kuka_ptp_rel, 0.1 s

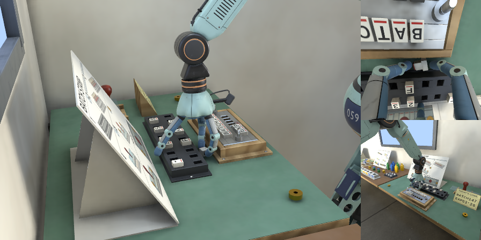R joints 2 46 84 9 42 -66, 560 10 837, 0 10 -99, 53 84 9, 94, tips 0 -30 146, 26 15 147, -91 52 134. Torso joints 283. Base. Camera 880 904 1307, -27 -88 -38, -95 32 -5

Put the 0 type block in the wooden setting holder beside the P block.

GRIP(90.4)
SET_thumb({thumb_x 0.0, thumb_y 1.4, thumb_z 0.9})
SET_index({index_x -1.7, index_y -1.1, index_z 1.3})
